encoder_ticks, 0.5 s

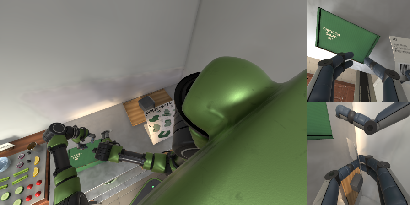R joints -31 -6 106 -20 -85 54, 537 -115 1063, 82 -38 -42, 39 -17 91, 0, tips 0 -5 143, 12 5 146, -12 6 145. L joints -18 27 72 38 -96 104, 579 -2 1051, -7 4 -100, -19 -98 -3, 24, tips 0 21 146, 12 -20 146, -12 -20 146. Torso joints 836. Base. Head -50 52. Camera 87 -51 1835, 39 -47 -79, -77 -64 1
1701,1981,3252,1816,1076,2665,0,0,-5,143,12,5,146,-12,6,145,1845,2354,2871,2485,956,3227,24,0,21,146,12,-20,146,-12,-20,146,836,0,0,2048,1480,2640

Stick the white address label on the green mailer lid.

1693,1992,3239,1812,1076,2673,0,0,13,134,12,-21,130,-12,-19,130,1854,2357,2862,2489,955,3218,24,0,21,146,12,-20,146,-12,-20,146,836,10,35,2024,1480,2640
